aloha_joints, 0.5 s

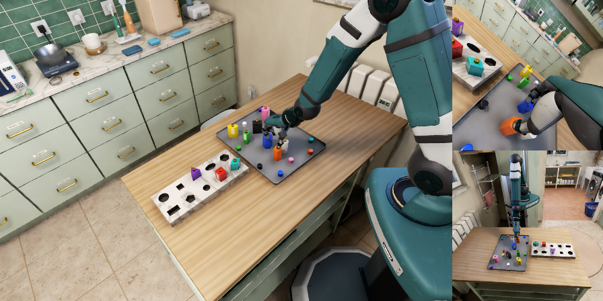R joints 52 28 132 -18 0, 358 -380 856, 1 1 -100, 62 -79 0, 29, tips 16 17 125, 15 77 125, 6 44 74. Torso joints 620. Base. Camera 438 335 1550, 9 -69 -72, -100 -4 -9
[0.910, 0.481, 2.305, -0.309, -0.005, 0.30, 0.016, 0.017, 0.125, 0.015, 0.077, 0.125, 0.006, 0.044, 0.074, 0.620, 0.000, 0.000, 0.000]

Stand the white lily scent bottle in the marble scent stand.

[1.025, 0.484, 2.314, -0.318, -0.089, 0.29, 0.015, 0.016, 0.125, 0.015, 0.077, 0.125, 0.006, 0.044, 0.074, 0.620, 0.000, 0.000, 0.000]
